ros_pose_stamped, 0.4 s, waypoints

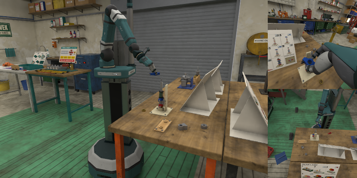R 245 442 258, -25 47 -85, 88 47 0, 12, tips 15 26 124, 16 63 125, 6 45 63. Base. Camera 1447 654 471, -92 -28 -26, -29 96 -2
pose: {position: {x: 0.2447, y: 0.4420, z: 0.2580}, orientation: {x: -0.496, y: -0.823, z: -0.144, w: 0.238}}
gripper: {position: 0.0122}
thumb: {thumb_x: 0.0149, thumb_y: 0.0264, thumb_z: 0.1240}
index: {index_x: 0.0157, index_y: 0.0627, index_z: 0.1250}
middle: {middle_x: 0.0065, middle_y: 0.0446, middle_z: 0.0632}
base: {forward: 0.0000, left: 0.0000, turn_left: 0.000}

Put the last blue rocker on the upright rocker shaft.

pose: {position: {x: 0.3236, y: 0.4498, z: 0.2645}, orientation: {x: -0.546, y: -0.792, z: -0.154, w: 0.228}}
gripper: {position: 0.0000}
thumb: {thumb_x: 0.0179, thumb_y: 0.0454, thumb_z: 0.1180}
index: {index_x: 0.0184, index_y: 0.0448, index_z: 0.1188}
middle: {middle_x: 0.0064, middle_y: 0.0441, middle_z: 0.0639}
base: {forward: -0.0002, left: 0.0000, turn_left: 0.000}
